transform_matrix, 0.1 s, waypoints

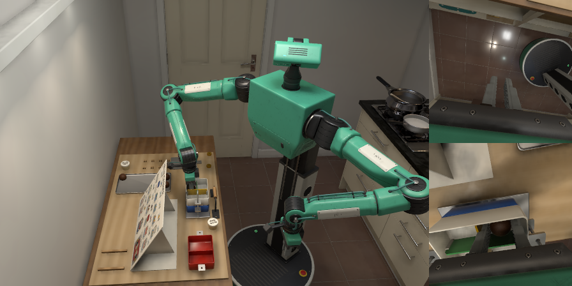R 427 -229 93, -9 2 -100, -54 -84 3, 38. L 439 397 242, 0 0 -100, -55 -83 0, 14. Base. Camera 1185 878 1308, -52 -64 -57, -78 62 2
right matrix: 0.836 -0.542 -0.087 0.427 -0.543 -0.840 0.016 -0.229 -0.082 0.034 -0.996 0.093; gripper: 0.038
left matrix: 0.833 -0.553 0.001 0.439 -0.553 -0.833 0.000 0.397 0.001 -0.001 -1.000 0.242; gripper: 0.014
base: 0.000 0.000 0.000

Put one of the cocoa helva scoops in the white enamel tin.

right matrix: 0.834 -0.543 -0.092 0.427 -0.545 -0.838 0.012 -0.231 -0.084 0.040 -0.996 0.094; gripper: 0.036
left matrix: 0.831 -0.556 0.004 0.439 -0.556 -0.831 0.001 0.397 0.002 -0.003 -1.000 0.241
